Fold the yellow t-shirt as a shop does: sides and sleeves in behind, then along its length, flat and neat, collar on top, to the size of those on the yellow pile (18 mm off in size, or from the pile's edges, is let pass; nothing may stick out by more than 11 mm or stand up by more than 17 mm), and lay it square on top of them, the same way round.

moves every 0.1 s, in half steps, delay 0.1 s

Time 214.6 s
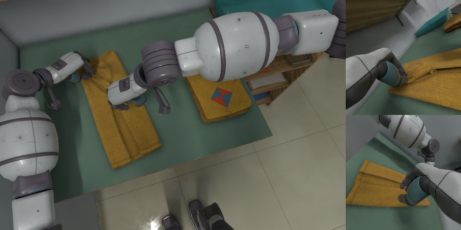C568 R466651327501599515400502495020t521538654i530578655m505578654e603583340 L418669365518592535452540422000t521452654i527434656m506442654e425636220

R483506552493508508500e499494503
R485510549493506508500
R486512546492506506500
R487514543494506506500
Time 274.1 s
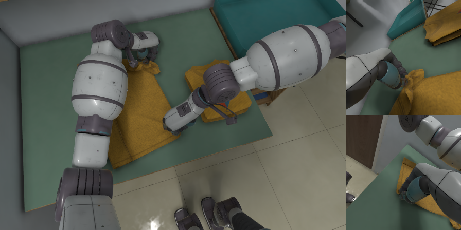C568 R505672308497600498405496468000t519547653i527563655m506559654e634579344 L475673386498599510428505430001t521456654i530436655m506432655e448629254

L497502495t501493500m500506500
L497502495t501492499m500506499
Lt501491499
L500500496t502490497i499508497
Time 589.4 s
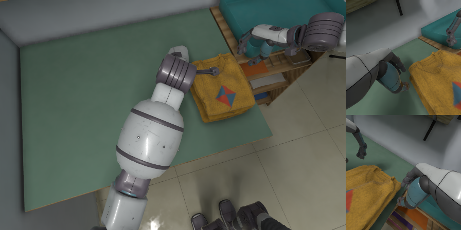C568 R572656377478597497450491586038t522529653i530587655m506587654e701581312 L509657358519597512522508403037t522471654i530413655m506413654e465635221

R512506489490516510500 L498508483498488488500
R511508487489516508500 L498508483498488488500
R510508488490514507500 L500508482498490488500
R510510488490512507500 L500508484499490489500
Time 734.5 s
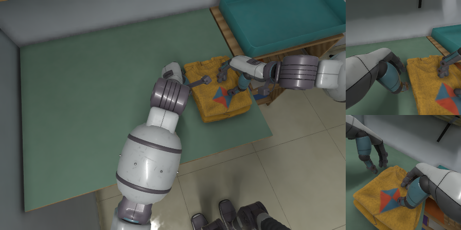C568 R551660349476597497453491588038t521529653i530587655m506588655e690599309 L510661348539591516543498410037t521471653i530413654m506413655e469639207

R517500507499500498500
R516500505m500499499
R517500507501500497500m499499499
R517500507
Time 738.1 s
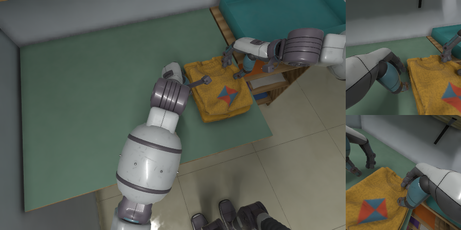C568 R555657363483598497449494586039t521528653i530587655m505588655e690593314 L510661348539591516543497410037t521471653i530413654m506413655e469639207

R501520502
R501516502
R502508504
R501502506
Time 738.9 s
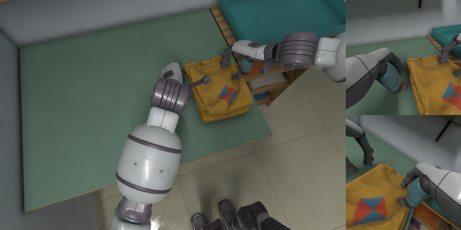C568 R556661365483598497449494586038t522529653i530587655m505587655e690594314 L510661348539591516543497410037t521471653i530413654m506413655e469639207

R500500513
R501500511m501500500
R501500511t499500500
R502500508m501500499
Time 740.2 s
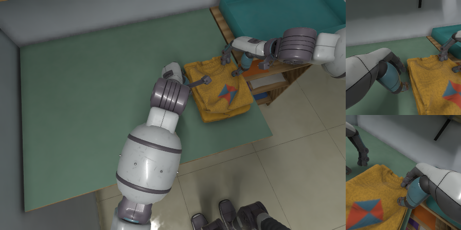C568 R556661369483598497450494586038t521529653i530587655m506587654e689593315 L510661348539591516543497410037t521471653i530413654m506413655e469639207

R500486500
R501478502
R500476500t500499500
R500476500
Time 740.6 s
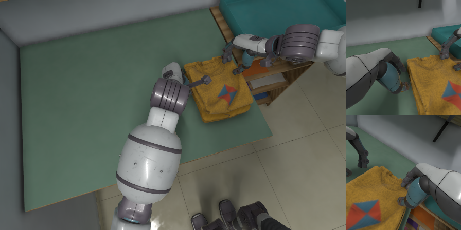C568 R557657369483598497450494586037t521529653i530587655m506588655e690591316 L510661348539591516543497410037t521471653i530413654m506413655e469639207

R500478500
R503484501500502500500
R506490503499504503500
R518494504495510507500
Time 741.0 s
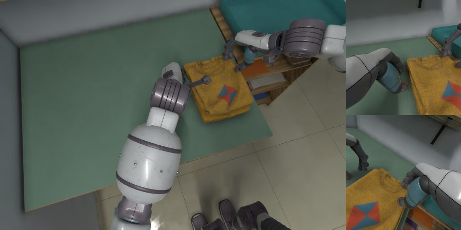C568 R557653369482598497451493587038t521529653i530587655m506588655e691590316 L510661348539591516543497410037t521471653i530413654m506413655e469639207

R530498505490514512500
R542502502489516513500
R551502502489516513500e546476476
R556502502489516513500
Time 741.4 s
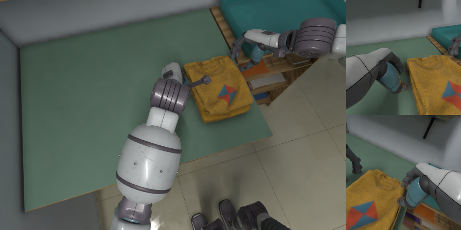C568 R565653370472596492462496592038t521529653i530587655m506588655e699587311 L510661348539591516543497410037t521471653i530413654m506413655e469639207

R552502504489516513500
R540502503490514510500
R529504503491512509500
R519512501494508506500
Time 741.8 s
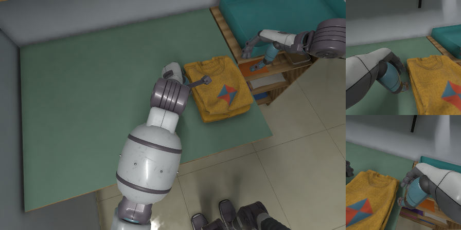C568 R574653370463592489472501596038t521529653i530587655m506588655e706583306 L510661348539591516543497410037t521471653i530413654m506413655e469639207

R516520500496506505500
R512522501
R509526500498502501500
R504524500498502501500
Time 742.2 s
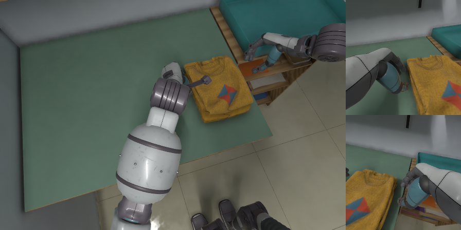C568 R576657370461591488475502597038t521529653i530587655m506588655e708584304 L510661348539591516543497410037t521471653i530413654m506413655e469639207

R503520501499504503500
R500510500
R499504498
hold
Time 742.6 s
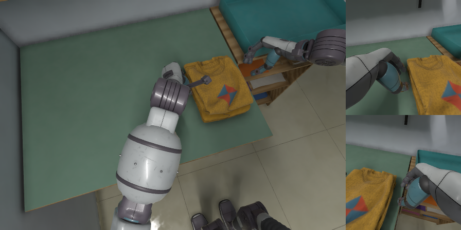C568 R577660370459591488477502597038t521529653i530587655m506588655e707586303 L510661348539591516543497410037t521471653i530413654m506413655e469639207

hold
L502494499499502503500
L506486499499506503500
L508480498501508502500
L508480498502508504500
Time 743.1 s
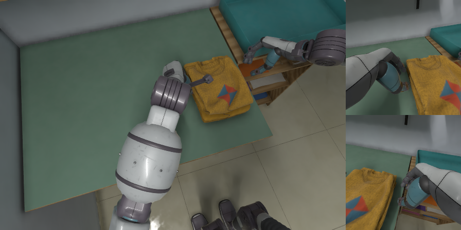C568 R577660370459591488477502597038t521529653i530587655m506588655e707586303 L511659347538591515540498408037t521471653i530413654m506413655e468639208

L512478496502510504500
L516476496502512504500
L519480497500512504500
L522486495500514504500
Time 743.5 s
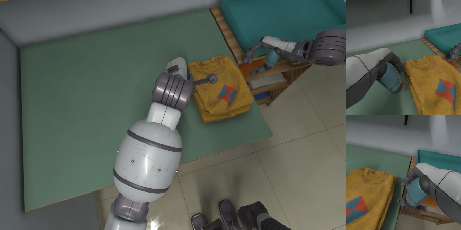C568 R577660370459591488477502597038t521529653i530587655m506588655e707586303 L514654346536592513532501405037t521471653i530413654m506413655e465637210

L528490494503516505500e484488508
L536492490503518505500e487490509
L544492488501520506500
L550494487502520508500
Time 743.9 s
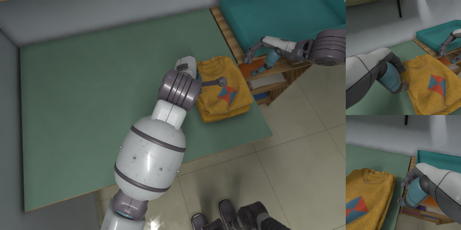C568 R577660370460591488477503597038t521529653i530587655m506588655e707586303 L522652344533594510519503402037t521471653i530413654m506413655e463635212

L556494486504520507500
L560496484502522508500
L558496485502522508500
L552496488501520506500
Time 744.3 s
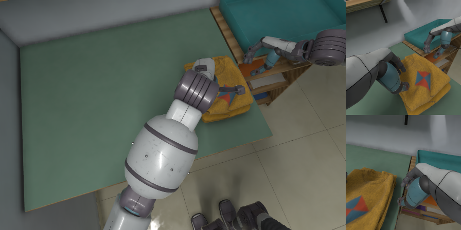C568 R577660370459591488477502597038t521529653i530587655m506588655e707586303 L534651341528596507503506400037t521471653i530413654m506413655e464635216

L544498488501520506500
L536498492503520505500
L527498495503516505500
L518502495502510504500
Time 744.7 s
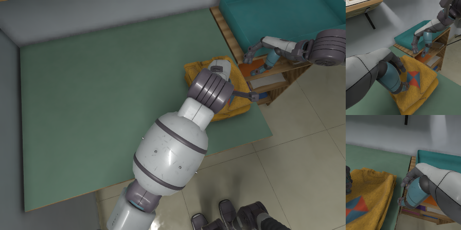C568 R577660370459591488477502597038t521529653i530587655m506588655e707586303 L542651339525597505490507401037t521471653i530413654m506413655e464635219

L512508496
L508514498
L506518499
L506520499
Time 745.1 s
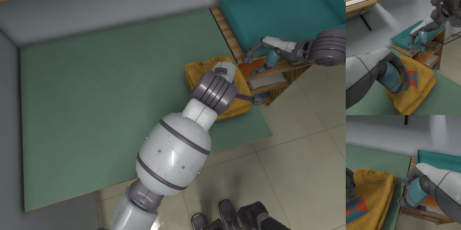C568 R577660370459591488477502597038t521529653i530587655m506588655e707586303 L544653338524597505487508401037t521471653i530413654m506413655e465635219

L506522499
L504522500
L502522499
L502520499
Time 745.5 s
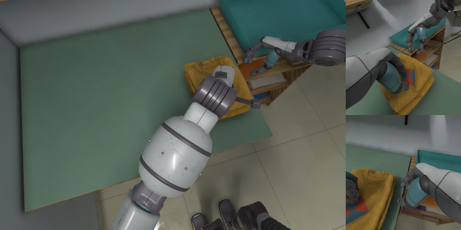C568 R577660370459591488477502597038t521529653i530587655m506588655e707586303 L545658338524597505487508401037t521471653i530413654m506413655e466637217

L500518500
L500516500
L497510499
L496504497
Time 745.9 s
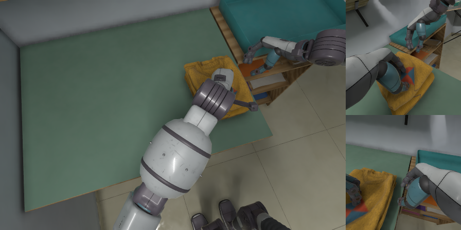C568 R577660370459591488477502597038t521529653i530587655m506588655e707586303 L545661338524597504487508401037t521471653i530413654m506413655e467637216

L495500498
L493500499m500500499
L493500499
L495500498t500501500
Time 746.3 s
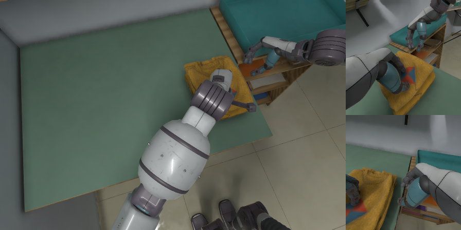C568 R577660370459591488477502597038t521529653i530587655m506588655e707586303 L544661338524597505487508401037t522471653i530413654m506413654e466637215

L497492499m500499500
L499484498
L498476501t499501501
L498474501
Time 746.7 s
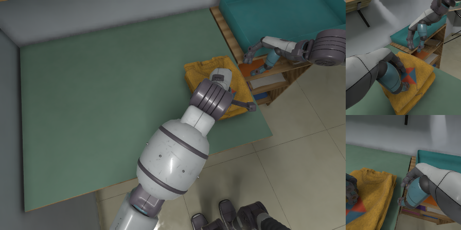C568 R577660370459591488477502597038t521529653i530587655m506588655e707586303 L543658338524597505487508401038t521472653i530413654m506412654e465636216

L498474501
L496478500t500499499
L491484500498496501500
L485490501498490501500
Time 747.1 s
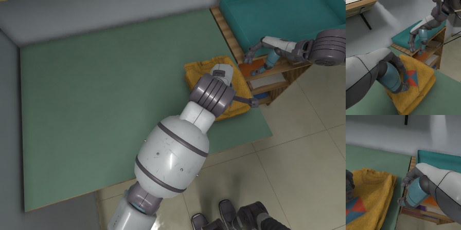C568 R577660370459591488477502597038t521529653i530587655m506588655e707586303 L542654338524597505488507401038t521471653i530413654m506412654e464635217

L471496502500484500500
L459498499500480500500
R500500500 L455500497500478500500e494500476
L461500498500480500500
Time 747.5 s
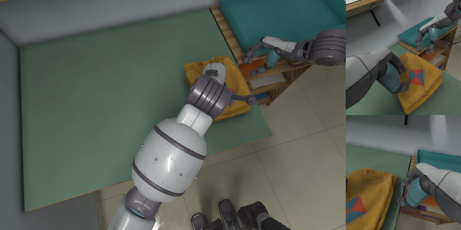C568 R577660370459591488477502597038t521529653i530587655m506588655e707586303 L534653338523597508503507400038t521471653i530413654m506412654e464636213

L475504500500486500500
L490508498501492502500
L497514499501496502500
L500520500
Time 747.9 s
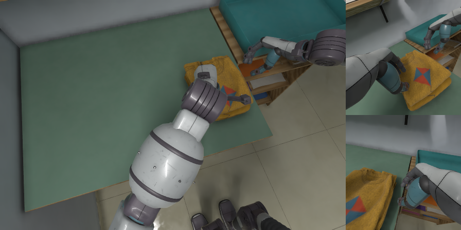C568 R577660370459591488477502597038t521529653i530587655m506588655e707586303 L531654338522597510510508401038t521471653i530413654m506412654e464636211

L498526501
L498528501
L499526498
L500520500
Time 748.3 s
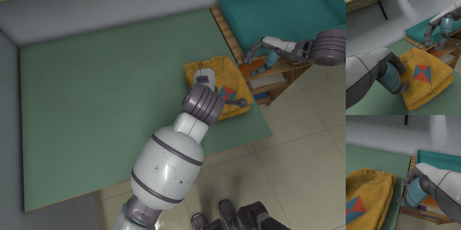C568 R577660370459591488477502597038t521529653i530587655m506588655e707586303 L531659338522597510510508401038t521471653i530413654m506412654e465637209

L497510499t500497500i500502500
L495502498t501493499i500504499m500502500
L492500498
L492502498
